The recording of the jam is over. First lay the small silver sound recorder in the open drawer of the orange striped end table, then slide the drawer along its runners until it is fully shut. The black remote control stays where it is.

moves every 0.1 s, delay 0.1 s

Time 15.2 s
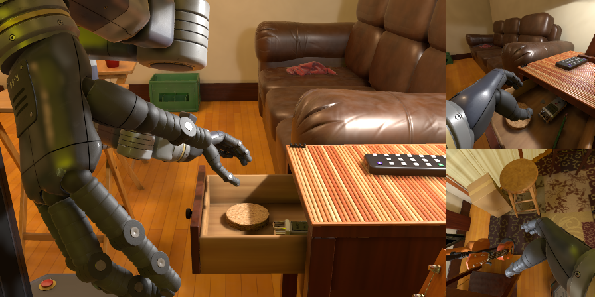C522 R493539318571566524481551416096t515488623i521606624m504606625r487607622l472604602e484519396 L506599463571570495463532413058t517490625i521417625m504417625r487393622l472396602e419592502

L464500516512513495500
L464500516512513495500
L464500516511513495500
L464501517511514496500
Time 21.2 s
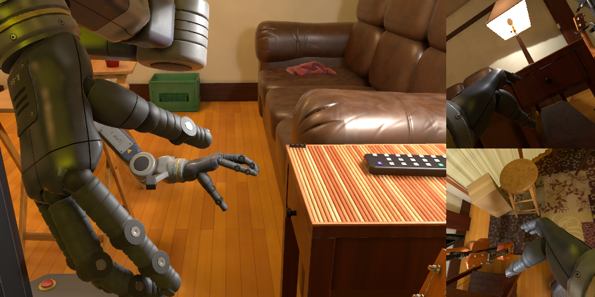C522 R493539318571566524481551416096t515488623i521606624m504606625r487607622l472604602e484520396 L508621481578559479440580499096t515513623i521395625m504394625r487393621l472397603e399586542

hold
hold
hold
hold
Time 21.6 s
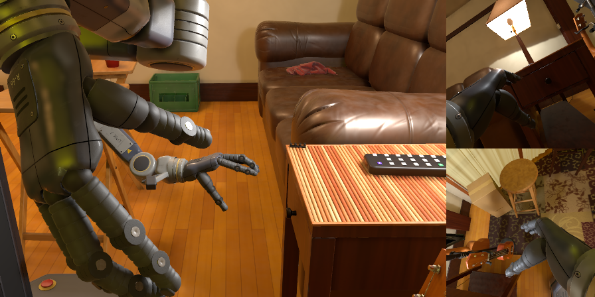C522 R493539318571566524481551416096t515488623i521606624m504606625r487607622l472604602e484520396 L508621481578558479440580499096t515513623i521395625m504394625r487393621l472397603e399586542

hold
hold
hold
hold
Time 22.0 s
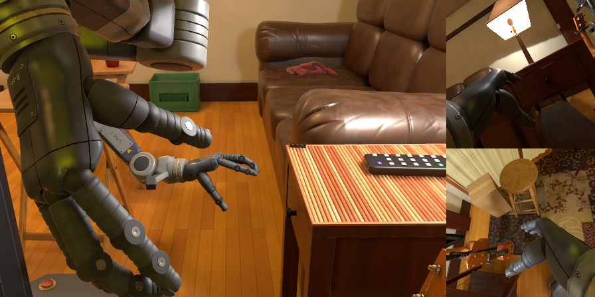C522 R493539318571566524481551416096t515488623i521606624m504606625r487607622l472604602e484520396 L508621481578558479440580499096t515513623i521395625m504394625r487393621l472397603e399586542

done
